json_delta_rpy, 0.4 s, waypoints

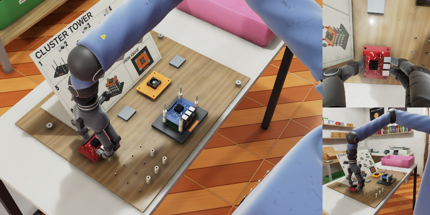R 607 223 39, -2 0 -100, -94 -33 2, 69, tips 0 -46 177, 15 45 178, -15 45 178. Camera -79 463 1088, 51 -35 -78, -57 -82 0

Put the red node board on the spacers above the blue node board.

{"arm": {"position": {"x": -32.2, "y": -123.5, "z": 96.0}, "rotation": {"roll": 0.0, "pitch": 0.1, "yaw": 0.0}, "grip": 0.35, "thumb": {"thumb_x": 0.0, "thumb_y": 6.6, "thumb_z": -0.9}, "index": {"index_x": 0.0, "index_y": -5.7, "index_z": -0.5}, "middle": {"middle_x": 0.0, "middle_y": -5.7, "middle_z": -0.4}}}
